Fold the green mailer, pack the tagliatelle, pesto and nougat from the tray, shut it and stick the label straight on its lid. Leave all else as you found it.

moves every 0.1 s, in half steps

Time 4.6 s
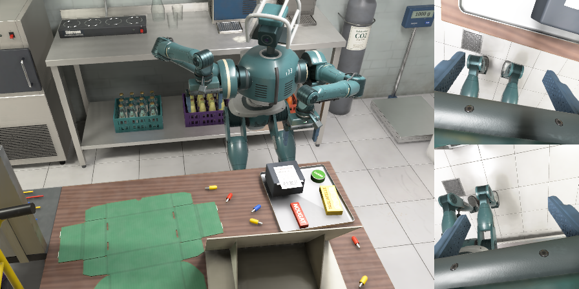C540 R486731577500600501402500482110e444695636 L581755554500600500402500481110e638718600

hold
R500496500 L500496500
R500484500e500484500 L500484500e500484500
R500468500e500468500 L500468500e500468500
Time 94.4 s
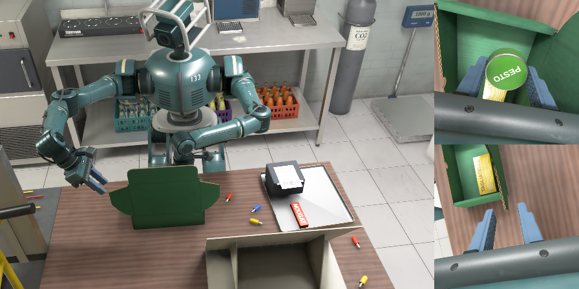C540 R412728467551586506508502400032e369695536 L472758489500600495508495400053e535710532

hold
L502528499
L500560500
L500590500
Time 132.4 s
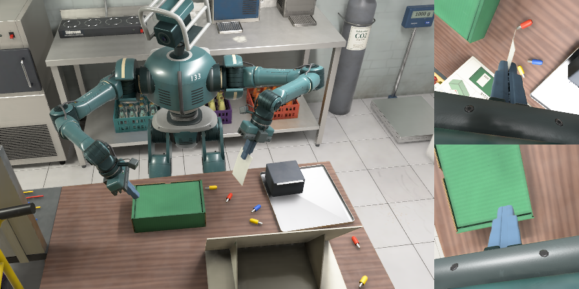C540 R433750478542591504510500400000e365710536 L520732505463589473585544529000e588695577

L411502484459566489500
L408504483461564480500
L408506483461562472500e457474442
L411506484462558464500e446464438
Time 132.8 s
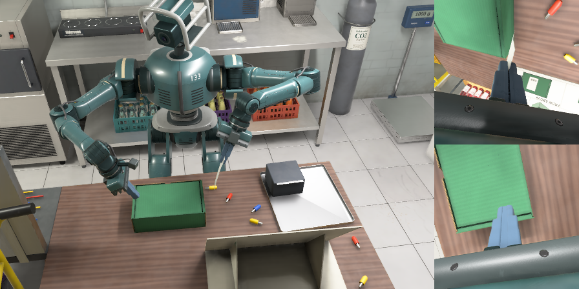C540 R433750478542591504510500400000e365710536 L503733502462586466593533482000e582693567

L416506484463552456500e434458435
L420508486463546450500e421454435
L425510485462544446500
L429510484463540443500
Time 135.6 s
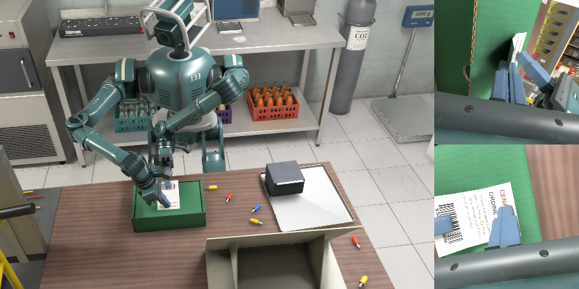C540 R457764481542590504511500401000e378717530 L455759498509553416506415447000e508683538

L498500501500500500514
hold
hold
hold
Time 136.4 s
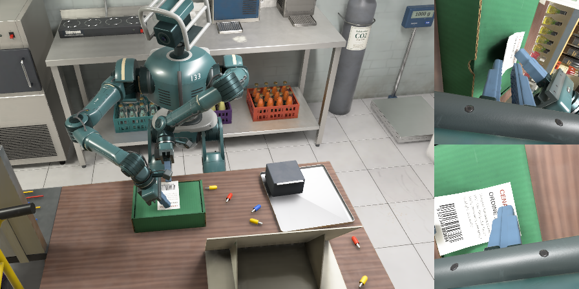C540 R457764481542590504511500401000e378717530 L455757502509553416506415447014e508681538

L577472521500500500540e562458515
L597474508500500500540
R500504500 L600476498500500500540
R500486500 L598474489
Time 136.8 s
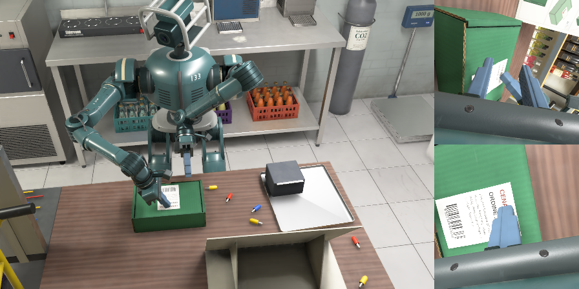C540 R457764481542591504511500401000e378717530 L476750504508553415506415448042e524673542

R499470506 L599474486
R496472537 L600472485e601474545
R492494565 L597472488e602480552
R492520552 L581476490e601506545
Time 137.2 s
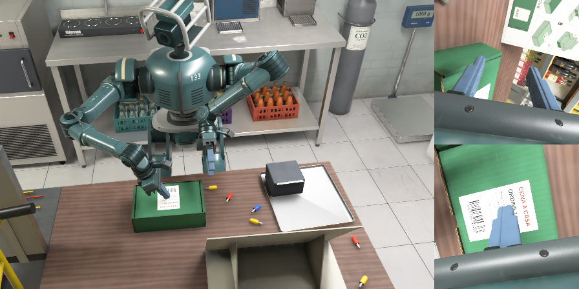C540 R456761489542591504511500401000e374715531 L496745501508553415506415448059e546668551

R496538521 L564484491e594530533
R500530503 L538494493e558526518
R500510500 Le519510505
R500488500 L499498498
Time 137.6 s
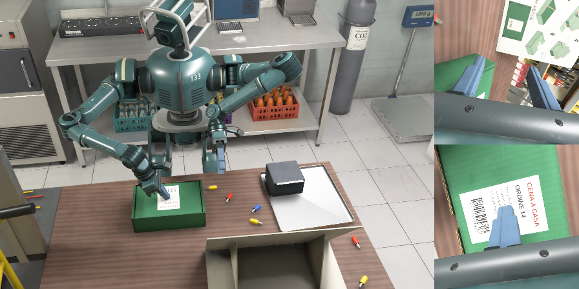C540 R456765490542591504510500401000e371717532 L502743501508553415505415447059e559672555

R501470507
R498472537
R494494563
R494522551
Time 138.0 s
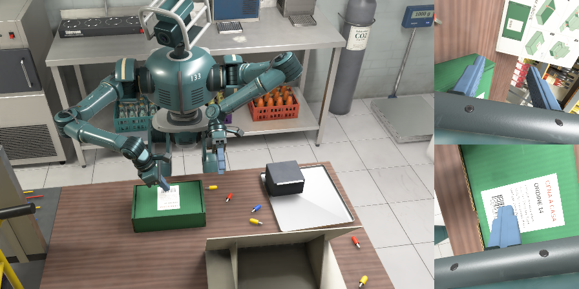C540 R455761499542591504511500401000e368715534 L502743500509553415505415448059e559672555

R498536520
R500530503
hold
hold
hold
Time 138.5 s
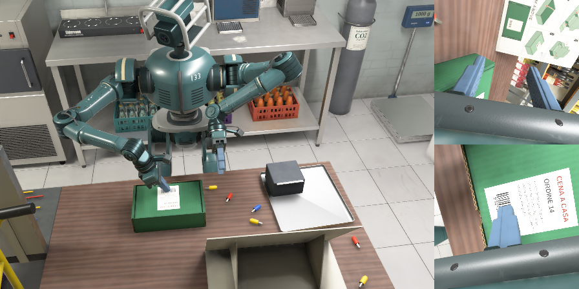C540 R455765500543590504511499401000e366717535 L502743500509553415506415448059e559672555

hold
R499484498
R493458498501500502540e497472500
R471436489500500500540
R441436483500500500540
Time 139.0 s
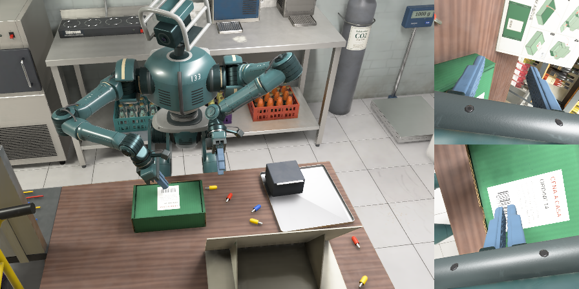C540 R454759499542591504511500401005e365713536 L502743500509553416505415447059e559672555

R417448476500500500540
R407462472500500500540
R405466470500500500532
R407468472
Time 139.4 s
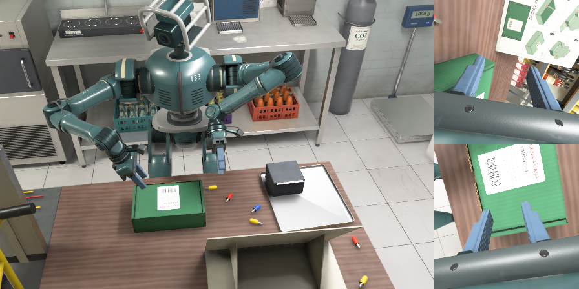C540 R434748493542591504510500401046e356710542 L502743500509553415505415448059e559672556

R420472476
R437480481
R466490489
R489496496
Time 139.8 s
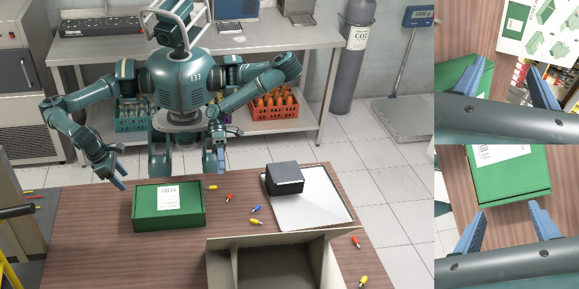C540 R421744489542591504510500401060e352709545 L502743500509553415505415448059e559672556

hold
hold
hold
hold
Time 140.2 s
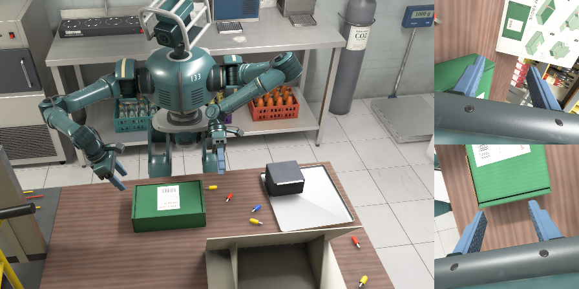C540 R421744489542591504510500401060e353709545 L502743500509553415506415448059e559672556

hold
hold
hold
hold
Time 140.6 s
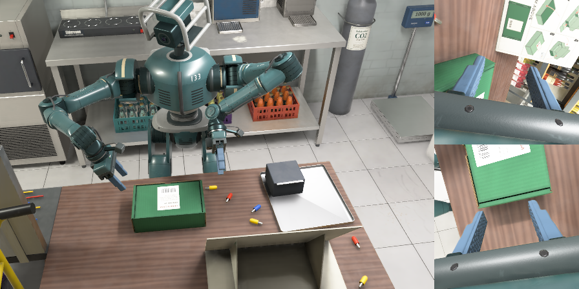C540 R421744489542591504510500401060e353709545 L502743500509553415506415448059e559672556

hold
hold
hold
hold
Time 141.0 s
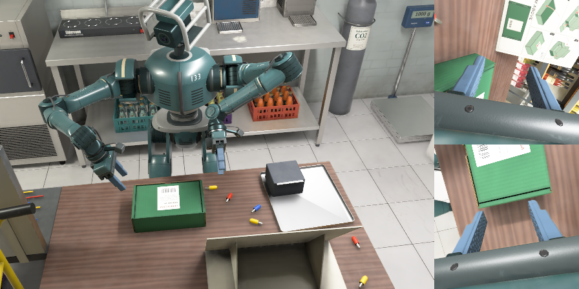C540 R421744489542591504510500401060e353709545 L502743500509553415506415448059e559672556

done
